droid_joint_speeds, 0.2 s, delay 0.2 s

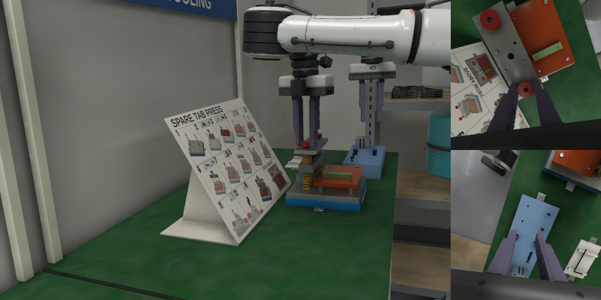R joints 100 71 -91 124 -82 96 -61, 360 -301 177, 0 0 -100, 91 42 0, 34. L joints 97 19 -91 99 96 -90 165, 419 31 162, 0 0 -100, -100 8 0, 29. Torso joints 337. Base. Camera -11 934 370, 59 -78 -22, -80 -60 -6

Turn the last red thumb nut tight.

[0.00, 0.00, 0.00, 0.00, 0.00, 0.00, 0.00, 0.73, -0.05, 0.00, 0.05, -0.01, -0.04, -0.05, -1.00, 1.00, 0.000, 0.000, 0.000, 0.00]
